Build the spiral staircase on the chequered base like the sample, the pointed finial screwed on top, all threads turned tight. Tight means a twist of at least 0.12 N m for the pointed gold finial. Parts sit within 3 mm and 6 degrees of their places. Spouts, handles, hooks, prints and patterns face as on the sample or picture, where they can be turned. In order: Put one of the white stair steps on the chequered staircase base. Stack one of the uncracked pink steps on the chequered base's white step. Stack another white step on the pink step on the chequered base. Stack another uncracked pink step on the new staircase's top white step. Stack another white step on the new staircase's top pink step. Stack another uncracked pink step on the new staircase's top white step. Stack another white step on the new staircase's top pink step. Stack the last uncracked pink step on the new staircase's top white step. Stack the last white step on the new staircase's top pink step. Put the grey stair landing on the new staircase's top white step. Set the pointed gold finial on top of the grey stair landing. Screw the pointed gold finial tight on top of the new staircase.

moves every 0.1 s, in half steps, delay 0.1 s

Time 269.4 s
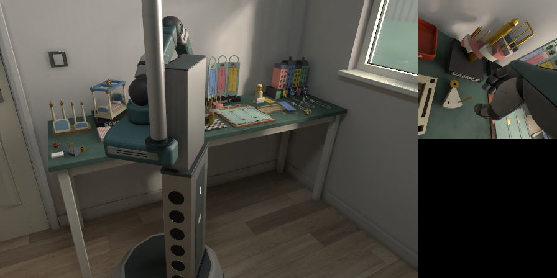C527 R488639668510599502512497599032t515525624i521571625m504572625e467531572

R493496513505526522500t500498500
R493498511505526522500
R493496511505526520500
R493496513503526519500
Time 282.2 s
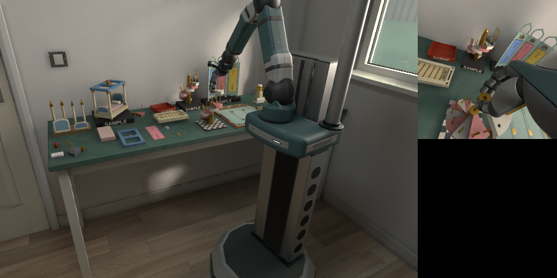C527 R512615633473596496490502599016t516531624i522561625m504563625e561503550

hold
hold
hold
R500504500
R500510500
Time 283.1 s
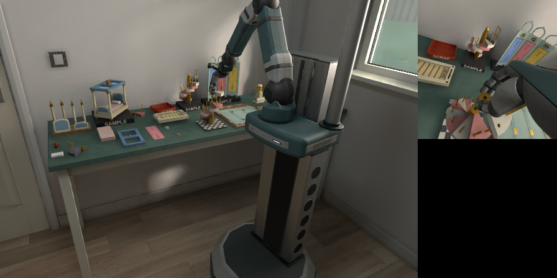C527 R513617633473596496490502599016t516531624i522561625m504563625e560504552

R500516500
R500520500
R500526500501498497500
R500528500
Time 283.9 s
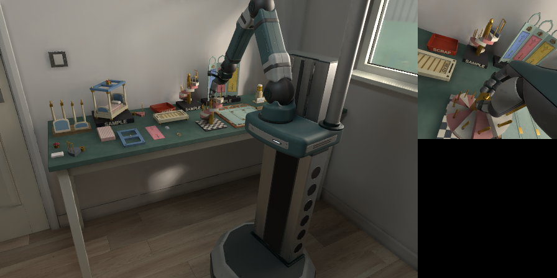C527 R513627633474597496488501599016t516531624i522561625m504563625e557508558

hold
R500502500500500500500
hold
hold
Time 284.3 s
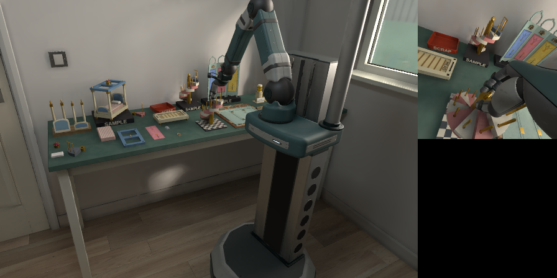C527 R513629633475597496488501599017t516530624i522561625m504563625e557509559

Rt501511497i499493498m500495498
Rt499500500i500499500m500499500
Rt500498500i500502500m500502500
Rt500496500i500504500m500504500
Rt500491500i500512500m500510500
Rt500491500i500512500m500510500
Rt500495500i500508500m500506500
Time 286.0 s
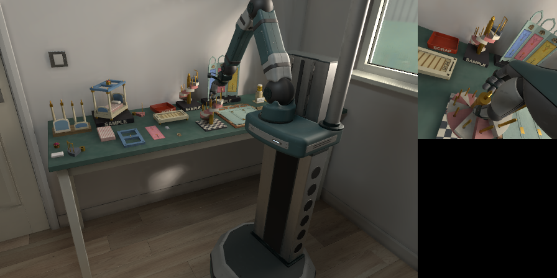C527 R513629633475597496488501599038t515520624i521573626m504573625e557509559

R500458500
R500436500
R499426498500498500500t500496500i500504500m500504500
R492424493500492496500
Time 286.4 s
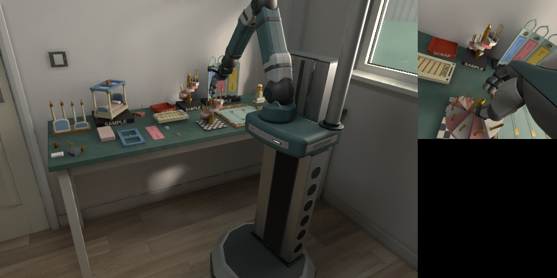C527 R513618633475597496488501599038t515520624i521573626m504573625e559505554

R485434488497484490500
R477464481497478486500
R472494476497472481500
R471508474496468479500
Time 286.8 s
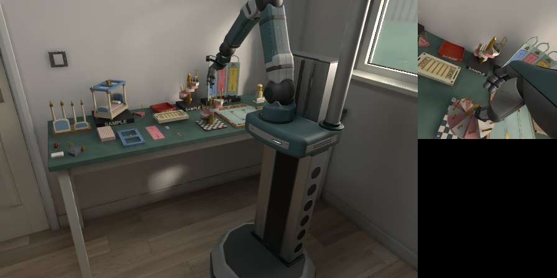C527 R509607630484598492475504597045t515517624i521577626m504577625e562502546

R468510473497468481500
R470510473497470481500
R472508472495470482500
R474510471496468484500
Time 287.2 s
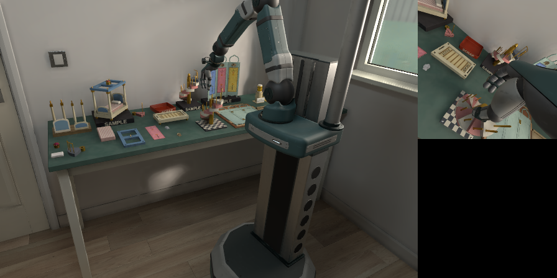C527 R504610624501599488453512588045t515517624i521577626m504577625e559503547

R474510471498468483500
R474510471496468484500
R475510473496468484500
R476510472496466484500
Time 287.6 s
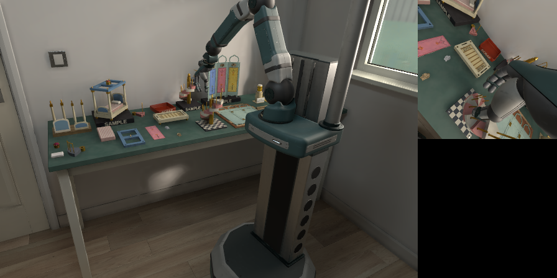C527 R499612618517598488435521573045t515517624i521577626m504577625e555504547

R478510471497466486500
R476508470497468486500
R477510469497468486500
R478510471497466486500
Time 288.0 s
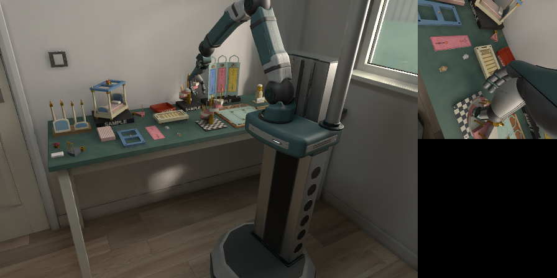C527 R495614612531595492422531554045t515517624i521577626m504577625e551505548

R479508472497466486500
R479510472495468487500
R478510471495468487500
R481510472496466488500
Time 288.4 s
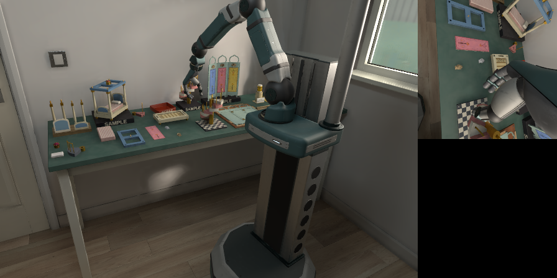C527 R491616606542591499414540532045t515517624i521577626m504577625e547507549

R481510472496466488500
R481510472496466488500
R481510472496466488500
R483510471494466488500
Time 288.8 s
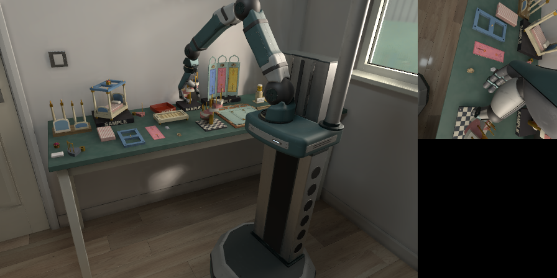C527 R487618601549587509413549507045t515517624i521577626m504577625e543509549

R484510472494466488500
R482510473495466489500
R484510472495466491500
R483510471495466491500
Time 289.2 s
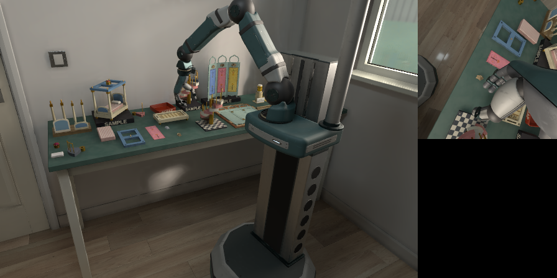C527 R484620595553582519419556483045t515517624i521577626m504577625e538511549

R484510472495466489500
R484510472493466490500
R484508472493466490500
R484508472493466490500
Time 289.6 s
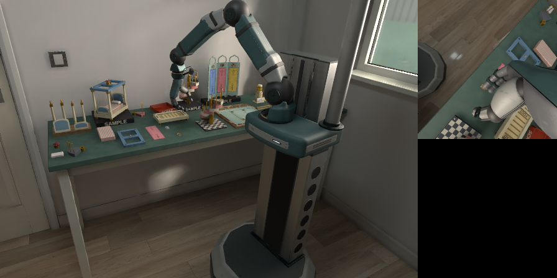C527 R480622589553580529431561460045t515517624i521577626m504577625e533514548

R484510472493466490500
R484510472493466490500
R485508472493466490500
R485510472491466491500
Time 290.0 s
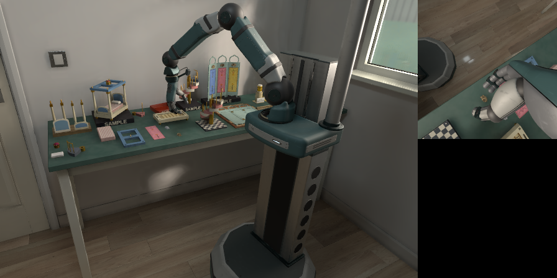C527 R476624583550578539449562440045t515517624i521577626m504577625e528517546

R485510472492466493500
R484508472492466493500
R484508470491466491500
R484510470491466491500
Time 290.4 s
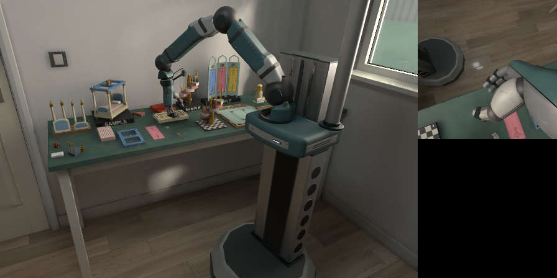C527 R473626577543578546471560426045t515517624i521577626m504577625e523520544

R484510470489466492500
R485508472489466492500
R485508472489466492500
R484508470489466492500
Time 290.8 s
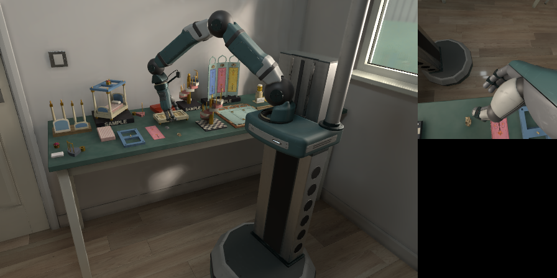C527 R469628570535579550496555417045t515517624i521577626m504577625e518523542

R485510467488468490500
R485510467488468490500
R486508469487466493500
R486508469487466493500
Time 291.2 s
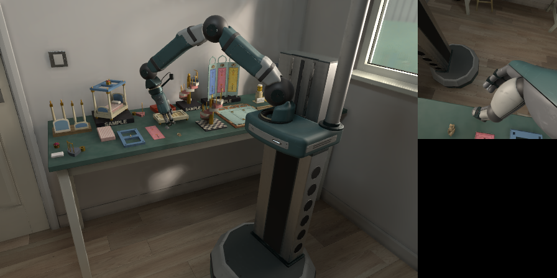C527 R465630563528581551521547414045t515517624i521577626m504577625e513528539

R487508466486468491500
R486508464486468491500
R486508464486468491500
R489508465486468491500
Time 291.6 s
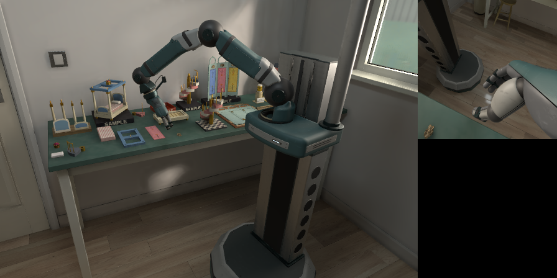C527 R462632555520585548545536418045t515517624i521577626m504577625e509531535

R489510465484468490500
R488510463484468490500
R489508461485468492500
R492508462484470490500
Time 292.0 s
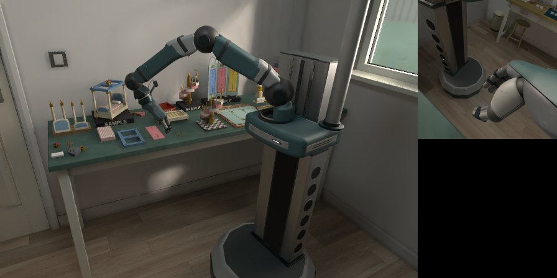C527 R459634547515589543567523429045t515517624i521577626m504577625e505536531

R490508463484470490500
R490508463484470490500
R492508463484472490500
R494508467486476491500
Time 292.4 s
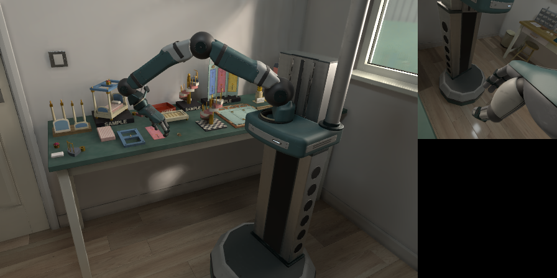C527 R457636538513593534583509445045t515517624i521577626m504577625e502541526

R495506473489480492500
R496504479491486496500
R497504486494490496500
hold
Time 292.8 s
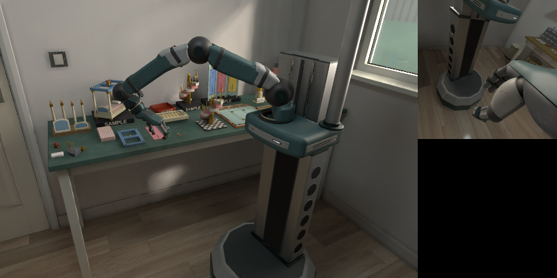C527 R456637532513595529590501456045t515517624i521577626m504577625e499545522

hold
hold
hold
B500500499
B503500493
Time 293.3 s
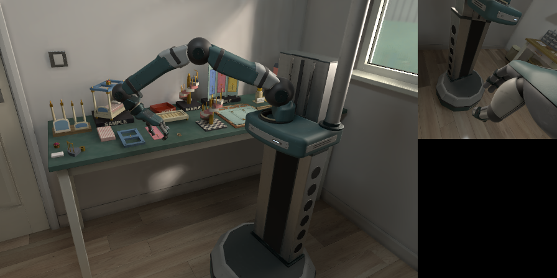C527 R455638531513595528590500457045t515517624i521577626m504577625e499546522

B507500481
B512500468
B516499456
R499500503 B520499445
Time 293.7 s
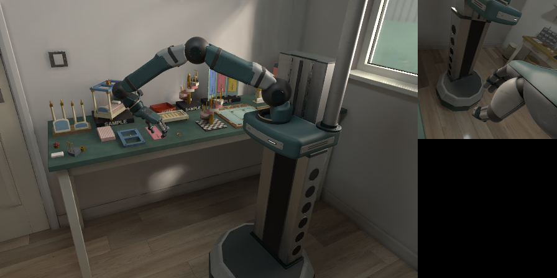C527 R453637539515595527587500451045t515517624i521577626m504577625e497546525

B523499437
B525498432
B526498427
R501500502 B527498427
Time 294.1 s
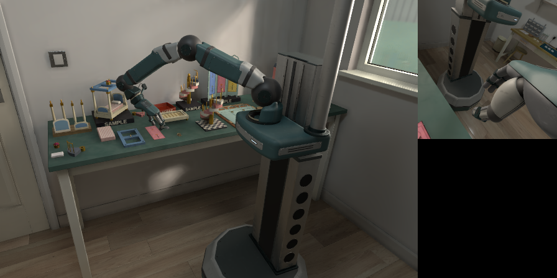C527 R449637561520595524575500434045t515517624i521577626m504577625e489546538

B527498428
B525498431
B523498437
B520499446
